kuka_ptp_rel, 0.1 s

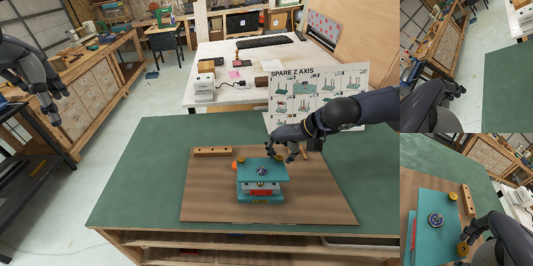R joints 53 70 -82 119 40 -43 42, 462 -256 173, 0 -1 -100, 92 40 -1, 32, tips 15 23 125, 23 70 126, 6 70 125, -10 41 62, -22 39 57. L joints 85 45 -56 102 62 -97 46, 583 221 497, 0 0 -100, -100 0 0, 96, tips 15 12 123, 21 -106 124, 4 -106 125, -13 -107 122, -28 -104 102. Torso joints 906. Base. Camera 188 97 646, 72 -26 -64, -44 -89 -13

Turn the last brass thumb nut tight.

R: PTP_REL {A1 2.24, A2 0.24, A3 -1.99, A4 -2.01, A5 9.66, A6 2.89, A7 -13.73}
R: GRIP(32.2)
R: SET_little({little_x 0.5, little_y -0.8, little_z 1.1})
L: PTP_REL {A1 0.01, A2 0.00, A3 0.01, A4 0.05, A5 0.01, A6 -0.03, A7 0.04}
